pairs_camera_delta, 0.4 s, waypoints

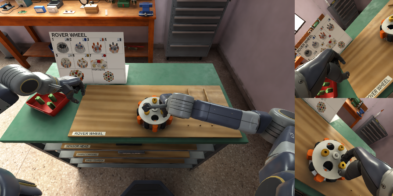R 77 62 637, 0 62 79, -8 -78 61, 26, tips 16 26 125, 23 67 126, 5 67 125, -10 43 56, -22 42 51. L -295 -5 591, 0 61 79, -26 76 -59, 17, tips 15 -25 124, 15 -69 126, 6 -43 74, -10 -40 66, -21 -39 59. Base. Head 0 52. Camera 637, 0 -61 -79

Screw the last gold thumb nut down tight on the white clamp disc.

R: position x=-1 y=+0 z=-1 rotation rx=-0.2 ry=-27.0 rz=-34.5 grip=+3 thumb thumb_x=-1 thumb_y=-1 thumb_z=+0 index index_x=+0 index_y=+2 index_z=+0 middle middle_x=+0 middle_y=+1 middle_z=+0 ring ring_x=+0 ring_y=-2 ring_z=+6 little little_x=+1 little_y=-2 little_z=+4 | L: position x=+0 y=+0 z=+0 grip=+1 thumb thumb_x=+0 thumb_y=+0 thumb_z=+0 index index_x=+0 index_y=+0 index_z=+0 middle middle_x=+0 middle_y=+0 middle_z=+0 ring ring_x=+0 ring_y=+0 ring_z=+0 little little_x=+0 little_y=+0 little_z=+1 | base forward=+0 left=+0 turn_left=+0.0 | head pan=+0.1 tilt=+0.0
